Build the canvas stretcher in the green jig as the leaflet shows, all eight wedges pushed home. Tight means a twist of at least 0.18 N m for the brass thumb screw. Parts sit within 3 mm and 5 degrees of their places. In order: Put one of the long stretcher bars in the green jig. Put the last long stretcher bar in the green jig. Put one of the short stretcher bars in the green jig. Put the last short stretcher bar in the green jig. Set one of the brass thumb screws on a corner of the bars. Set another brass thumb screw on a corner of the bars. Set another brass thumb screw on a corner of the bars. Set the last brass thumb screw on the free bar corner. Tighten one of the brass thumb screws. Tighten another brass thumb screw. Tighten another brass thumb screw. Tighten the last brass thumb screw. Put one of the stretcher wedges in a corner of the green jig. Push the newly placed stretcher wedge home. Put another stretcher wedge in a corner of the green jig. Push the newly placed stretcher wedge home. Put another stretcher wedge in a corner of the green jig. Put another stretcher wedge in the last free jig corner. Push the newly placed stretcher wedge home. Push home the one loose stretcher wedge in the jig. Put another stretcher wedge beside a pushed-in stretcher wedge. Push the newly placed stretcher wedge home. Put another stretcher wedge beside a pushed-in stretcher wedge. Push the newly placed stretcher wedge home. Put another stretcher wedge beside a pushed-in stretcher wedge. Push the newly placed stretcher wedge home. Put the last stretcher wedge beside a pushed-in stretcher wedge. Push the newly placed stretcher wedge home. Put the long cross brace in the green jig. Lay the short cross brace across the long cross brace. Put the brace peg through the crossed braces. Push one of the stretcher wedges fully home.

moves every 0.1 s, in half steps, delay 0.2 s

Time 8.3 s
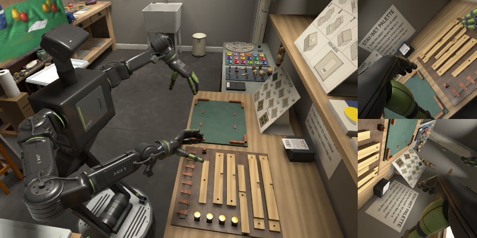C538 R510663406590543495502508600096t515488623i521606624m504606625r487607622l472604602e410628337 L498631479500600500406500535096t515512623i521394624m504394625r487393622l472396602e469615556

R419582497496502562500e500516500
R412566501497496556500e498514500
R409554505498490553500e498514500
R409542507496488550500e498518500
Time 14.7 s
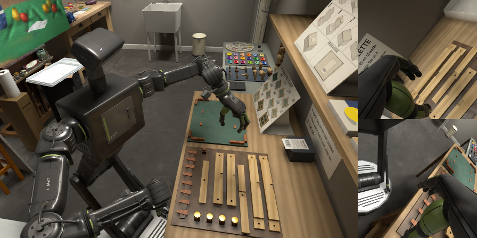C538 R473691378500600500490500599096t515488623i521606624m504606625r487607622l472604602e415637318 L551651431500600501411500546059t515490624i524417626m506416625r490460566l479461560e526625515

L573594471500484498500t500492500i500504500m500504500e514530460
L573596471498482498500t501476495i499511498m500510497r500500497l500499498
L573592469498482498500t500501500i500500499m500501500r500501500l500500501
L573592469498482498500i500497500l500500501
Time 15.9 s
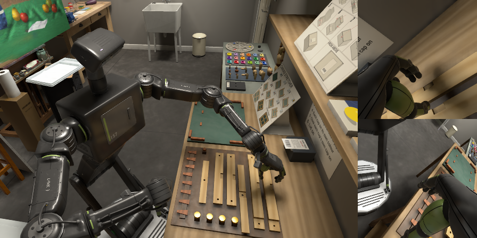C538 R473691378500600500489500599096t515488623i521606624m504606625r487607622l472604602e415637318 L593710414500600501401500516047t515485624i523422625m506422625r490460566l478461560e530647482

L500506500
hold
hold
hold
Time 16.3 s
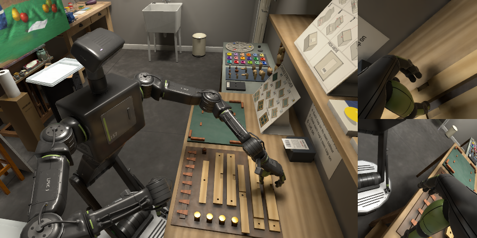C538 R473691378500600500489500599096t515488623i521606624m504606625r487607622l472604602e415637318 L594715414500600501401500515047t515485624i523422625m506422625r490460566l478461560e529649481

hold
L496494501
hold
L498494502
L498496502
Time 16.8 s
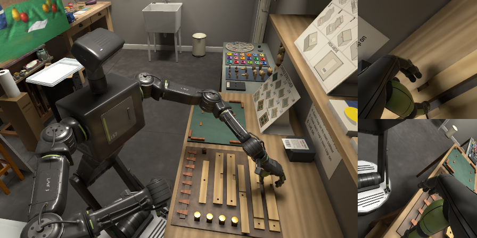C538 R473691378500600500490500599096t515488623i521606624m504606625r487607622l472604602e415637318 L594714414501600501401501515047t515485624i523422625m506422625r490460566l478461560e529649481

hold
hold
L500510502
L502524502
L502528502
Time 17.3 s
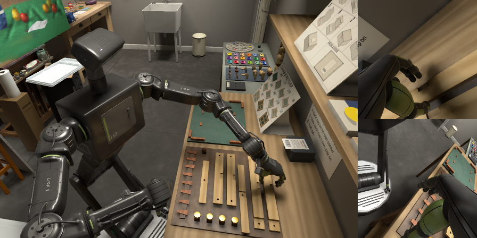C538 R473691378500600500489500599096t515488623i521606624m504606625r487607622l472604602e415637318 L594714414501600501401501515047t515485624i523422625m506422625r490460566l478461560e529649481

L500524502
L498512500
hold
L502496500
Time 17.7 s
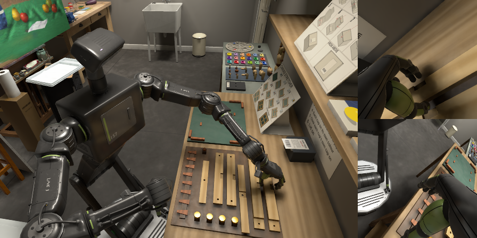C538 R473691378500600500489500599096t515488623i521606624m504606625r487607622l472604602e415637318 L595720414500600501401500515047t515485624i523422625m506422625r490460566l478461560e528652479

L502498500
L500506500
L498512502
L497508504
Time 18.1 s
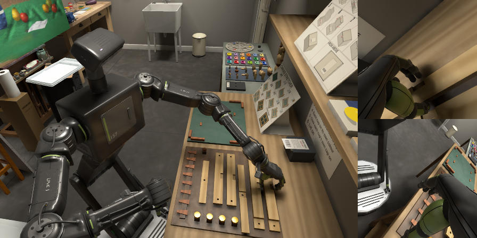C538 R473691378500600500489500599096t515488623i521606624m504606625r487607622l472604602e415637318 L595721414501600501401500515047t515485624i523422625m506422625r490460566l478461560e528652479

hold
L498498502
hold
hold
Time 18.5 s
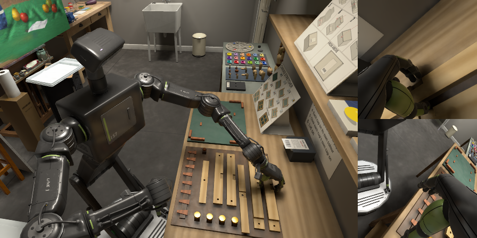C538 R473691378500600500489500599096t515488623i521606624m504606625r487607622l472604602e415637318 L595722414501600501401500515047t515485624i523422625m506422625r490460566l478461560e528653479

hold
Lt500494500i500504500m500505500
hold
Lt500499500i500504500m500505500
Li500504500m500505500
Li500504500
Li500501500m501500500
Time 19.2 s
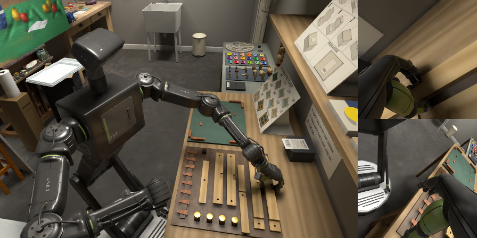C538 R473691378500600500489500599096t515488623i521606624m504606625r487607622l472604602e415637318 L595722414501600501401500515040t515482624i523427625m506428625r490460566l478461560e528653478

Lt501483497i500505499m500507498r500500498l501500499
Lt503466490i499513496m499514494r500500497l501500497
Lt504456483i498520494m499520491r500500497
Lt504460484r500500497l501500497
Lt504461485i498520494m499521492r500500497l501500497
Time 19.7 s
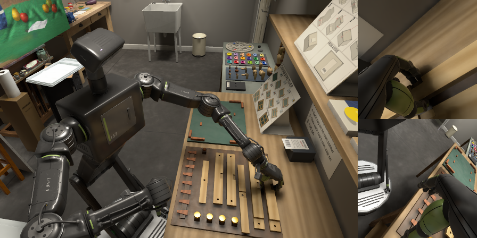C538 R473691378500600500489500599096t515488623i521606624m504606625r487607622l472604602e415637318 L595723414501600501401500515034t515479624i523429625m506429625r490460564l479461558e528653478

Lt503464487i498519495m499520493r500500497
L498486502t503469490i498516496m499516494r500500497l500500498
L498468502t502474492i499512497m500514495r500500497l500500498
L498446502t501479495i499510498m500511497l500500498
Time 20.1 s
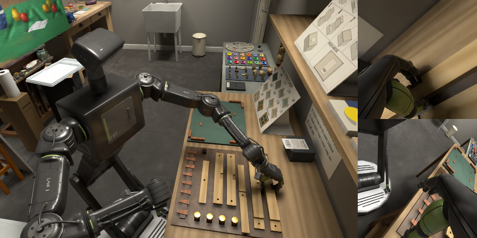C538 R473691378500600500489500599096t515488623i521606624m504606625r487607622l472604602e415637318 L595722414501600501401500515034t515478624i523430625m506430625r490460560l479461555e528653479

L495426505t501483496i500508498m500509497r500499498l500499498e511464516
L477428524t500486497i500506499m500508498e512460543
L451448554t500487498
L429472580t500484497i499508499m500509497r499499499l500499499
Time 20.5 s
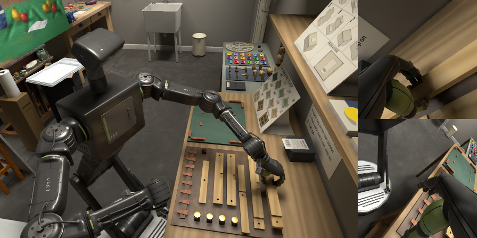C538 R473691378500600500489500599096t515488623i521606624m504606625r487607622l472604602e415637318 L595710415501600501401501515035t515479624i523429625m506429625r490460558l479460552e530646485

L421488595t501479495i499510498m500511496
L415498600502500502500t501478495r499499499l500499499
L414500597t502479495r500498499e467488606
L414500597e460484602
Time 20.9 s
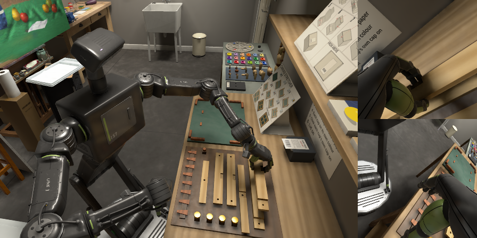C538 R473691378500600500490500599096t515488623i521606624m504606625r487607622l472604602e415637318 L580705432502600501401502515035t515480624i524430625m507430625r490459557l478459551e527644510

L414500597e452482599
L417500602t502481496i499508498m499510497e445474595
L423500605
L426500608
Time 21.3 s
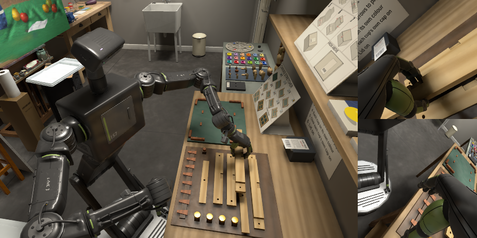C538 R473691378500600500489500599096t515488623i521606624m504606625r487607622l472604602e415638318 L562705453502600501401501515035t515480624i524430625m507430625r490457556l478458551e516639532

L430500611
L436498612
L441498613
L447498614
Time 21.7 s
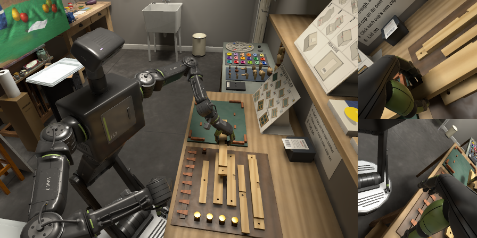C538 R473691378500600500490500599096t515488623i521606624m504606625r487607622l472604602e415637318 L547706477502600501401502515035t515480624i524430625m506430625r490457556l478458551e497631551

L451498617502500500500e385440547
L454496620e384442532
L458496620
L462498623
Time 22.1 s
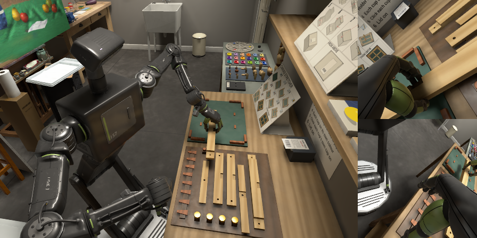C538 R473691378500600500490500599096t515488623i521606624m504606625r487607622l472604602e415638318 L536706502502600502401501515035t515480624i524430625m506430625r490457556l478458551e473618562

L464498623
L465498619
L466498614
L471506596
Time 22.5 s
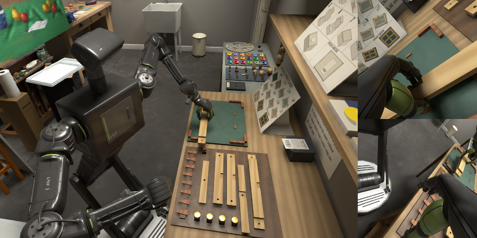C538 R473691378500600500489500599096t515488623i521606624m504606625r487607622l472604602e415638318 L528706529501600503401501515035t515480624i524430625m506430625r490457556l478458551e455605562

L478522573
L485534546
L492536521502500500500
L497528504
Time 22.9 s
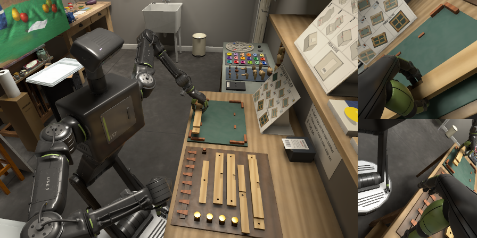C538 R473691378500600500489500599096t515488623i521606624m504606625r487607622l472604602e415638318 L522709549501600503401501515035t515480624i524430625m506430625r490457556l478458551e450605562

hold
hold
hold
hold
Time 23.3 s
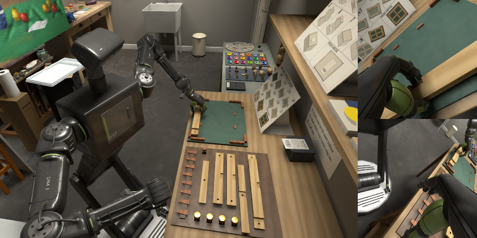C538 R473691378500600500489500599096t515488623i521606624m504606625r487607622l472604602e415638318 L522715550501600503401501515035t515480624i524430625m506430625r490457556l478458551e450609563

L500498498
hold
hold
hold
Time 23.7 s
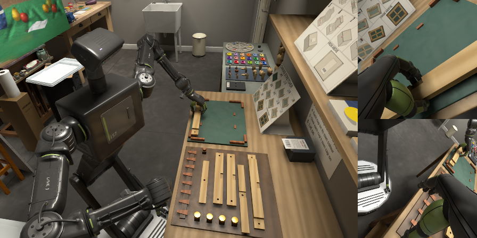C538 R473691378500600500490500599096t515488623i521606624m504606625r487607622l472604602e415638318 L522715550501600504401501515035t515480624i524430625m506430625r490457556l478458551e450609563

L503494494498500498500
L505494493498502498500
L503504496
L500514498
L499512496
